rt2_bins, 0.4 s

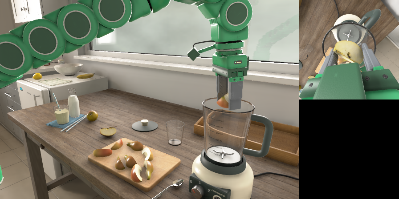R 877 56 285, 8 0 -100, 7 -100 0, 62. Camera 648 -488 460, 3 96 -29, 100 -4 -2

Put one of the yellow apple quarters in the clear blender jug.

0 129 129 75 128 144 128 158
